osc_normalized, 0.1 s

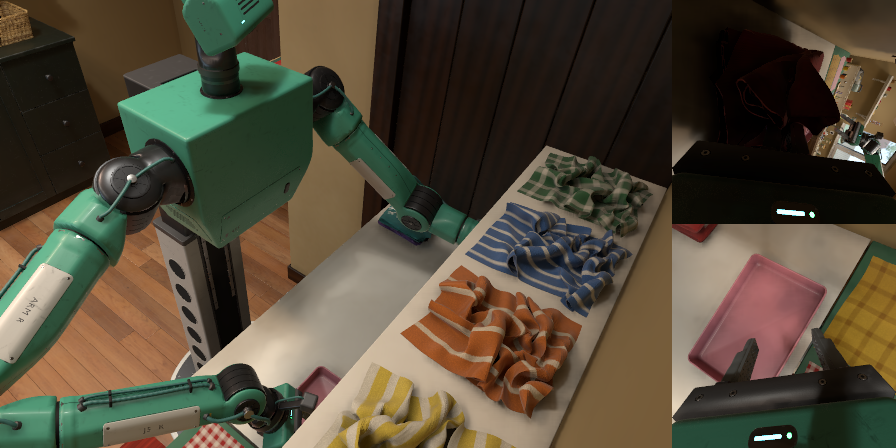R 490 -241 922, 44 37 -82, 64 -77 -1, 70. L 692 254 852, 0 -86 -51, -1 -51 86, 7. Base. Camera 761 -562 1812, -45 60 -66, 78 62 3

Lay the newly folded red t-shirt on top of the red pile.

[0.000, 0.000, 0.000, 0.000, 0.000, 0.000, -0.28, -0.004, -0.004, 0.000, 0.000, 0.000, 0.000, 0.89, 0.000, 0.000, 0.000]
